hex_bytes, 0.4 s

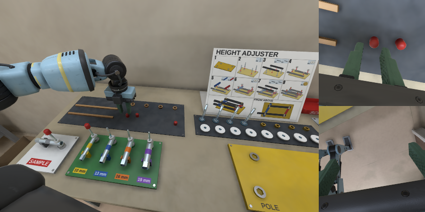R 533 148 -63, 0 100 0, 95 0 -32, 110. L -156 398 400, 0 100 -1, 99 0 -13, 27. Base. Head 18 43. Camera 1245, 0 68 73, 100 0 0

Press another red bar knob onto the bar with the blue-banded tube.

80080080080080080000082D826844800800800C01800800800800800
